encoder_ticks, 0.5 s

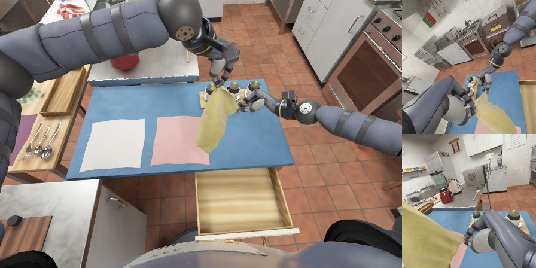R joints 45 61 -75 97 120 -8 5, 550 -184 1076, 5 80 -60, 100 0 7, 0, tips 12 41 124, 17 51 125, 6 45 63, -10 43 56, -22 41 51. L joints 88 17 -82 99 70 -65 32, 504 -97 1254, 1 -1 -100, -60 80 -2, 0, tips 14 -32 124, 18 -45 123, 6 -45 63, -10 -43 56, -22 -41 51. Torso joints 913. Base. Head -5 58. Camera 119 -7 1610, 53 -5 -85, -9 -100 0
2565,2748,1199,3152,3408,1952,2108,0,12,41,124,17,51,125,6,45,63,-10,43,56,-22,41,51,3049,2238,1119,3180,2844,1308,2417,0,14,-32,124,18,-45,123,6,-45,63,-10,-43,56,-22,-41,51,913,0,0,2048,1991,2707

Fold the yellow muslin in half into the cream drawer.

2715,2789,1082,3213,3264,1869,2188,0,19,70,110,23,22,110,6,45,63,-10,43,56,-21,41,51,3031,2331,1122,3283,2827,1298,2448,0,18,-60,113,23,-20,109,6,-45,63,-10,-44,56,-21,-41,51,913,0,0,2048,1991,2707
